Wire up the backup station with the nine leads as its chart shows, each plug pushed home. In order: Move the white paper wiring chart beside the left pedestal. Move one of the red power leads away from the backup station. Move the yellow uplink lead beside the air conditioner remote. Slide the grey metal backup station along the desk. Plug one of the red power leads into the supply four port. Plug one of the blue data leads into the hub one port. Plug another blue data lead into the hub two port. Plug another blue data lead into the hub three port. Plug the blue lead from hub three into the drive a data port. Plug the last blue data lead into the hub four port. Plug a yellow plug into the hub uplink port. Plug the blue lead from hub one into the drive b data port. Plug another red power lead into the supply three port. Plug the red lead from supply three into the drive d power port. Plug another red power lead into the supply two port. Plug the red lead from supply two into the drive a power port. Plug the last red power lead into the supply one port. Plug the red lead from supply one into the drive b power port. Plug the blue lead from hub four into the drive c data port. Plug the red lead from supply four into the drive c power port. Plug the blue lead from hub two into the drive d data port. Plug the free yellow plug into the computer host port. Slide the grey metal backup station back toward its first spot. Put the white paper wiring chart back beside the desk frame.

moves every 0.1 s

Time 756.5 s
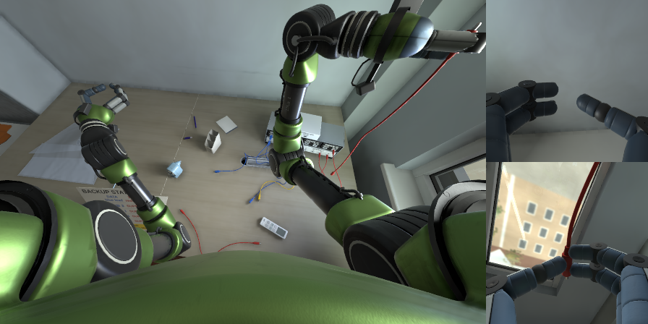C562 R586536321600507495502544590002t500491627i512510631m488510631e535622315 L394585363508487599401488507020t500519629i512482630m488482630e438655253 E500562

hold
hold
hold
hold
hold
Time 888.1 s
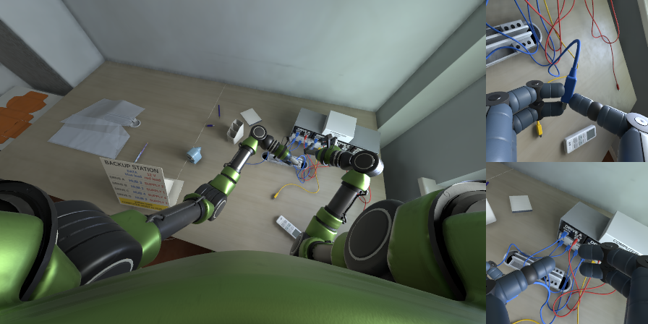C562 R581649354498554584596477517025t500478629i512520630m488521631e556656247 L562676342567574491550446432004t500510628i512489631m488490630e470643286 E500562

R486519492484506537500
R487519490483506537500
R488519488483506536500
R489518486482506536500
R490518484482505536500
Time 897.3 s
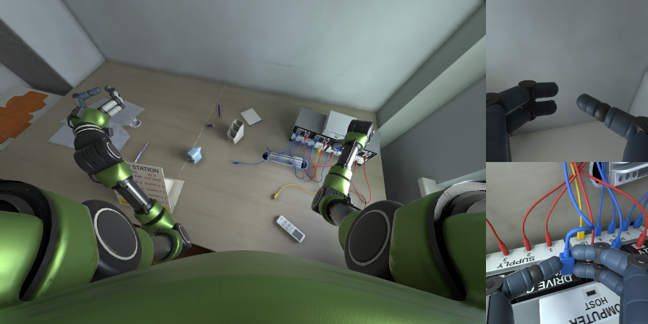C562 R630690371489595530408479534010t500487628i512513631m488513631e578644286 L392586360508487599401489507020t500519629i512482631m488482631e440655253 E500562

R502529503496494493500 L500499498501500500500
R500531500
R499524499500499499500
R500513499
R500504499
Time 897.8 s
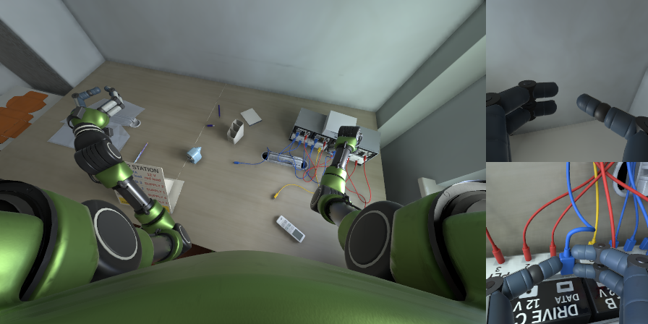C562 R630701372494596526406486529010t500487628i512513631m488513631e577644286 L392586360508487599401489507020t500519629i512482631m488482631e440655253 E500562

hold
hold
R502500505501501500500t500512493i500489494m500489494
R505502511501502500500t500513492i500488493m500488493
R507501513501502500500
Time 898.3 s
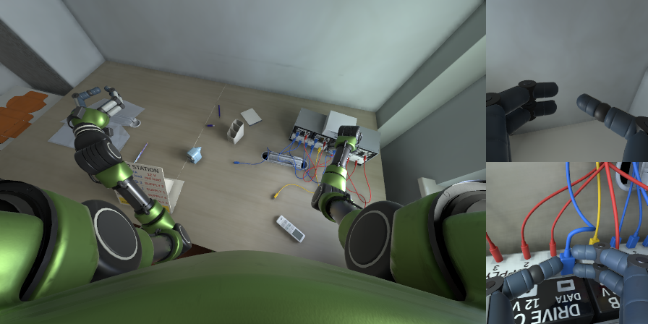C562 R631702374494596527406486530009t500487627i512513631m488513631e578643288 L392586360508487599401489507020t500519629i512482631m488482631e440655253 E500562

R506500511
R505499509
R503499507
R502499506
R502499504
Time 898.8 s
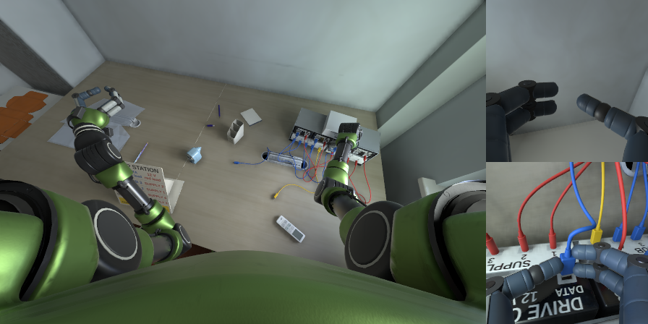C562 R633702379494596527406485531008t500488627i512513631m488513631e580640292 L392586360508487599401489507020t500519629i512482631m488482631e440655253 E500562

R502499503
R501498502
R501499501
R501499501
R501499501t500511494
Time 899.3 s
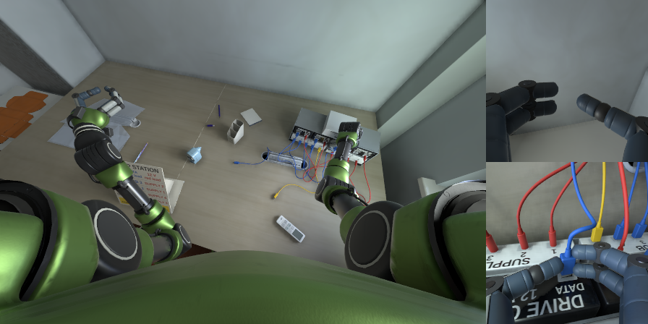C562 R634702380494596527406485531008t500488626i512514631m488513631e581639294 L392586360508487599401489507020t500519629i512482631m488482631e440655253 E500562

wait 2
R501499501
R501499502
R502499503
R503499505
R503499506
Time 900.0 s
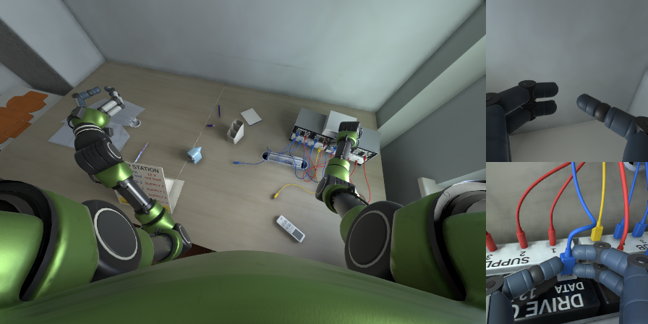C562 R634702381494596527406485531008t500488626i512514631m488513631e581639295 L392586360508487599401489507020t500519629i512482631m488482631e441655253 E500562

R504498507
R505498508
R506499510t500510495i500486492m500487493
R506499511t500511493i500487493m500488493
R507499512
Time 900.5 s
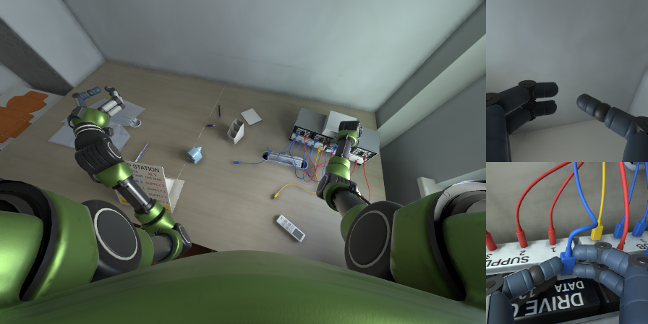C561 R635702382494596527406485531009t500488626i512515630m488513630e583638297 L392586360508486599401489507020t500519629i512482631m488482631e441655254 E500562

R507499512
hold
hold
hold
hold
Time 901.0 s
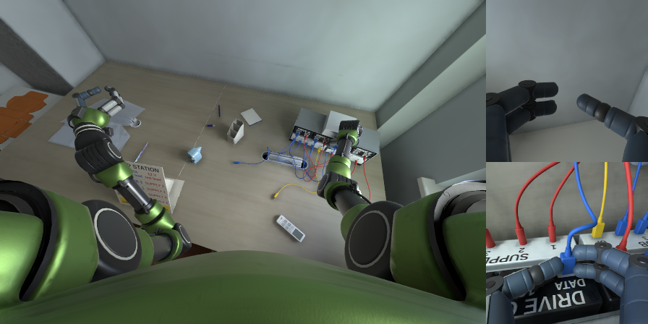C561 R635702383494596527406485531009t500488626i512514630m488514630e583637298 L392586360508487599401489507020t500519629i512482631m488482631e441655254 E500562

R502498504
R501498501
R499498498
R498498496
R498498496
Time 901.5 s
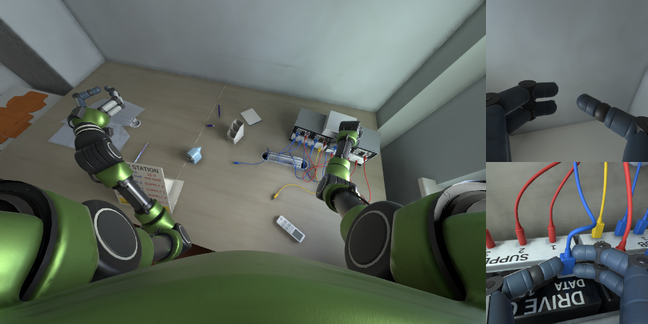C562 R634702381494596528406485531009t500488626i512514631m488513630e581638295 L392586360508487599401489507020t500519629i512482631m488482631e440655253 E500562

hold
L498499497
hold
hold
R499498499
hold
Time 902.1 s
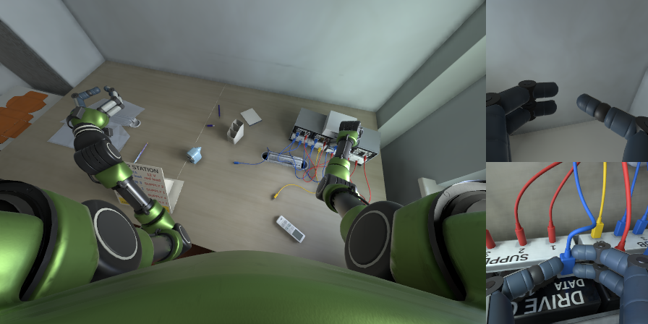C562 R634702381494596527406485531008t500488626i512513631m488513630e581638295 L391586359508487599401489507020t500519629i512482631m488482631e440655253 E500562

hold
hold
R499499499
hold
hold
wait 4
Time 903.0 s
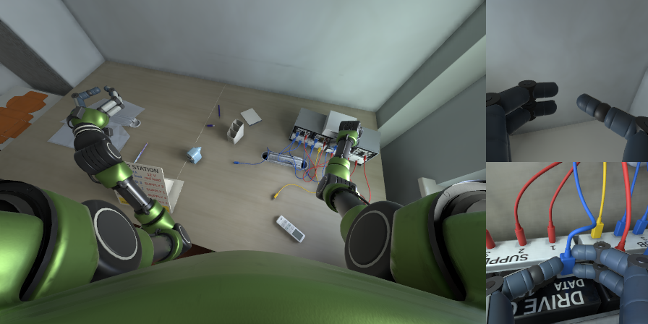C562 R634702381494596527406485531008t500488627i512513631m488513630e581638295 L391586360508487599401489507020t500519629i512482631m488482631e440655253 E500562

Rt500512493m500489495
hold
Rt500507496i500493496m500494497
Rt500501500i500499500m500499500
Rt500499500i500501500m500501500
Rt500498500i500503500m500502500
Rt500497499i500503499m500503499
hold
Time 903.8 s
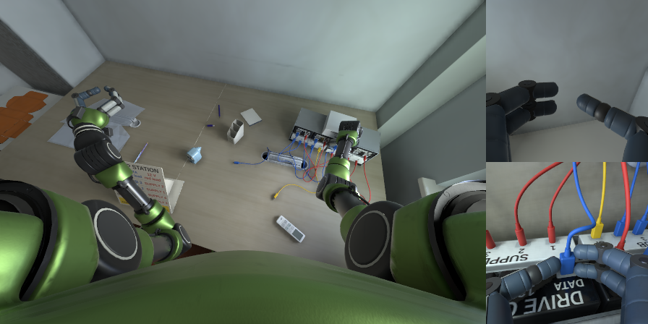C562 R634702381494596527406485531014t500485627i512516631m488515630e581638295 L391586360508487599401489507020t500519629i512482631m488482631e440655253 E500562

Rm500502500
Rt500499501i500502500m500502500
R499497497t500498502m500502501
R497495491
R495490485t500498502
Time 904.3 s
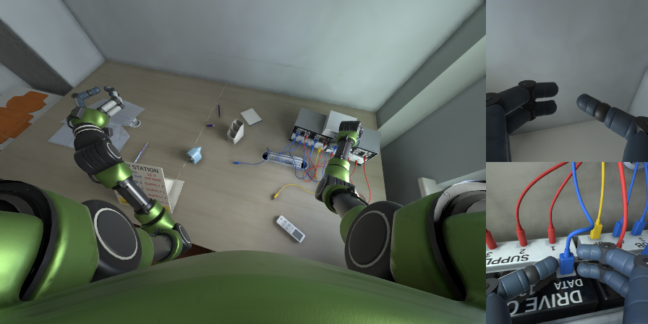C562 R634701381494596527406485531019t500482628i512519631m488518630e581639294 L391586360508487599401489507020t500519629i512482631m488482631e440655253 E500562

R493483480
R493475477500502501500
R496470472501506501500
R502472464502512501500
R509481453504520501500
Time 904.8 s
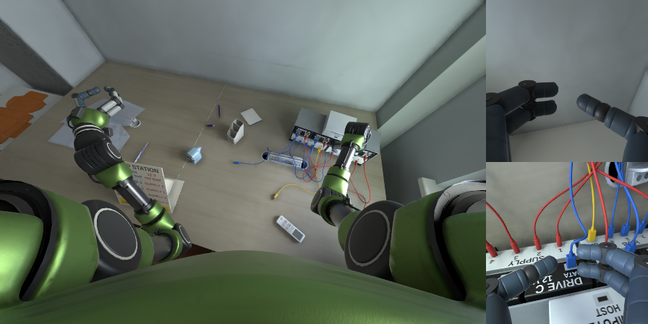C562 R633690368496595530410484540021t500481629i512519631m488518631e577645285 L391586360508487599401489507020t500519629i512482631m488482631e440655253 E500562

R515491443506528502500
R519499436507534502500
R519502433509537503500
R517502434510538503500
R514501437512538504500
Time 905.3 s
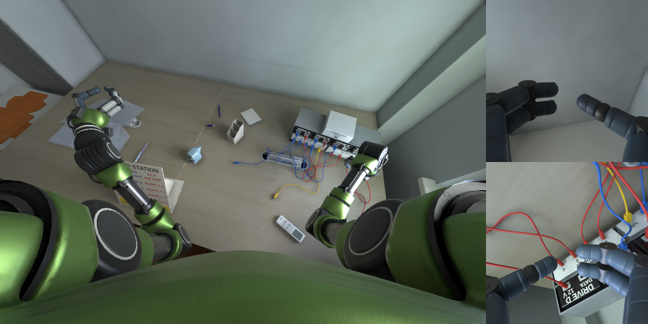C562 R641689340512590541444472578021t500481629i512519631m488518631e572652267 L391586360508487599401489507020t500519629i512482631m488482631e440655253 E500562

R511500441513538505500
R510500445514537506500
R508499450514536507500
R507499454515536508500
R507499458517536509500
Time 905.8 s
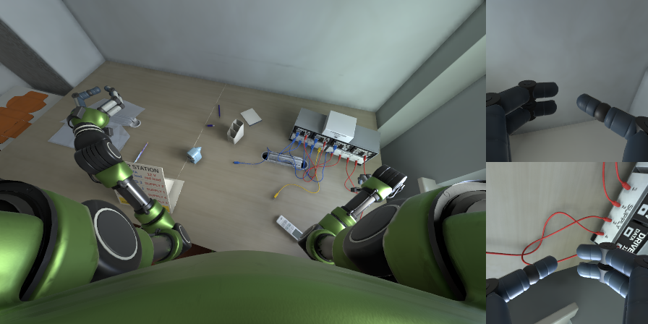C562 R646689317529582549498449586021t500481629i512519631m488518631e565655254 L391586360508487599401489507020t500519629i512482631m488482631e440655253 E500562

R507499460517535509500
R507499463517535510500
R507499465517535510500
R508501465517535510500
R508503463516535510500
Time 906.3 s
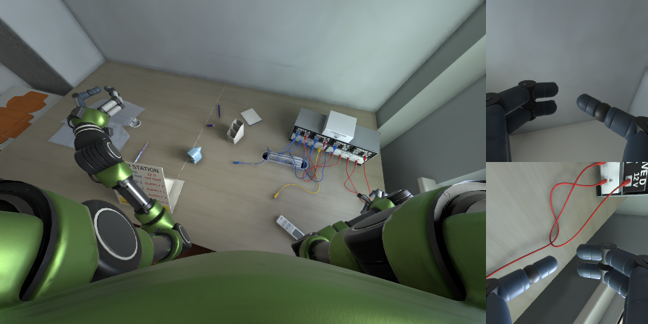C562 R650689302543575550544434560021t500481629i512519631m488518631e558656248 L391586360508487599401489507020t500519629i512482631m488482631e440655253 E500562

R507505461515536510500
R505507458512536510500
R502510454510537510500
R498513451507538510500
R493516447504538510500
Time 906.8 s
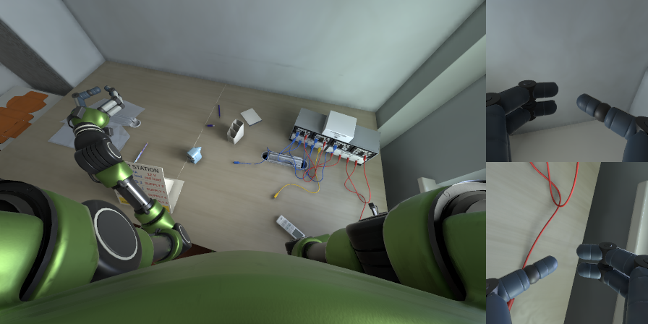C562 R652693280558575532578438507021t500481629i512519631m488518631e552655246 L391586360508487599401489507020t500519629i512482631m488482631e440655254 E500562

R488517445501537510500
R483518445499536510500
R480516449497533509500
R479514455496528508500
R482510466496520506500
